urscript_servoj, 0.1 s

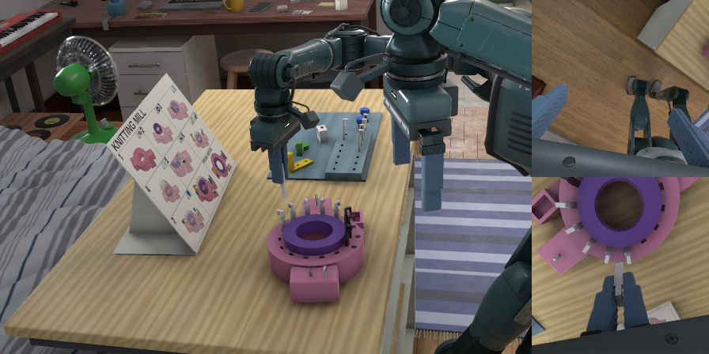R joints 89 31 -79 87 -92 101 -89, 510 -140 169, 1 -1 -100, 57 82 0, 8. L joints 151 56 -121 94 -57 110 -145, 387 331 388, 0 0 -100, 0 -100 0, 110. Torso joints 386. Base. Camera 608 1077 800, -5 -89 -46, -99 11 -10
servoj([1.5569, 0.5395, -1.3740, 1.5135, -1.6017, 1.7601, -1.5620]) # right
rq_move(236) # right
servoj([2.6430, 0.9734, -2.1109, 1.6358, -0.9877, 1.9218, -2.5353]) # left
rq_move(0) # left
set_torso([0.386])
set_base([0.000, 0.000, 0.0000])

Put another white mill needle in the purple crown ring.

servoj([1.5344, 0.4388, -1.4004, 1.4104, -1.6363, 1.7170, -1.8383]) # right
rq_move(243) # right
